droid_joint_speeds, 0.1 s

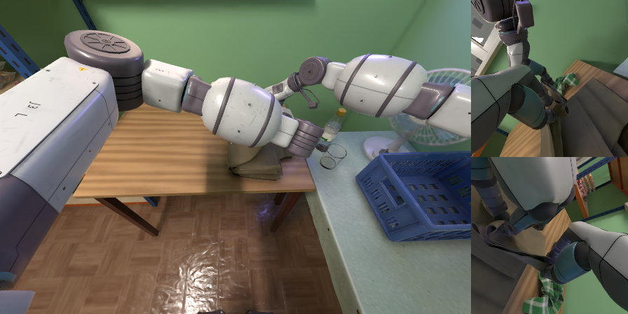R joints 107 47 -88 91 99 -42 -64, 842 -139 926, 47 1 -88, -2 100 0, 0, tips 25 44 155, 30 65 155, 11 61 155. L joints 117 8 -110 107 27 -98 98, 714 -141 920, 40 27 -88, -92 9 -39, 0, tips 22 -44 154, 31 -64 155, 5 -59 153. Torso joints 436. Base. Head 0 52. Camera 212 0 1384, 62 0 -78, 0 -100 0

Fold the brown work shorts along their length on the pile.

[-0.10, 0.10, 0.06, -0.07, 0.12, 0.00, -0.26, 1.00, 0.000, 0.000, 0.000, 0.000, 0.000, 0.000, 0.000, 0.000, 0.000, -0.01, -0.29, -0.09, -0.29, 0.09, -0.03, -0.06, 1.00, 0.000, 0.000, 0.000, 0.000, 0.000, 0.000, 0.000, 0.000, 0.000, -0.017, 0.000, 0.000, 0.00, 0.00, 0.00]
